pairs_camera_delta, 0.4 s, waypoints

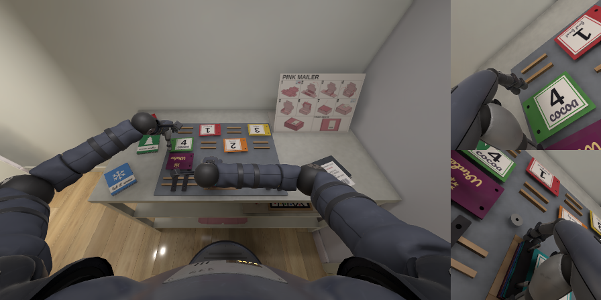R -68 107 650, 0 61 80, 0 -80 61, 87, tips 15 -4 124, 23 97 125, 6 97 125, -10 41 59, -22 41 53. L -250 -51 706, 0 60 80, 1 80 -60, 95, tips 15 8 124, 24 -102 125, 6 -102 125, -10 -40 66, -21 -39 60. Base. Head 0 52. Camera 615, 0 -61 -79

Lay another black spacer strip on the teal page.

R: position x=+0 y=+0 z=+0 rotation rx=+0.0 ry=+0.0 rz=+0.0 grip=+7 thumb thumb_x=+0 thumb_y=-4 thumb_z=+0 index index_x=+0 index_y=+5 index_z=+0 middle middle_x=+0 middle_y=+4 middle_z=+0 ring ring_x=+0 ring_y=+0 ring_z=+0 little little_x=+1 little_y=-1 little_z=+1 | L: position x=+0 y=+0 z=+0 thumb thumb_x=+0 thumb_y=+0 thumb_z=+1 index index_x=-1 index_y=-1 index_z=+0 middle middle_x=+0 middle_y=-1 middle_z=+0 ring ring_x=+0 ring_y=+0 ring_z=-1 little little_x=+1 little_y=+1 little_z=-1 | base forward=+0 left=+0 turn_left=+0.0 | head pan=+0.0 tilt=-0.1
